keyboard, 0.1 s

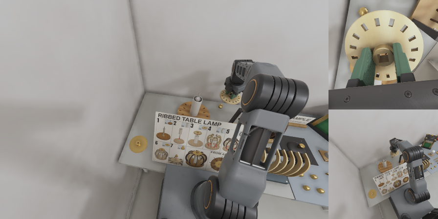R 392 521 523, 19 98 7, 37 0 -93, 31. Base. Camera 737, 0 79 62, 100 0 0

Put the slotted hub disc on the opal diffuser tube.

> a23 r13 q6 x8
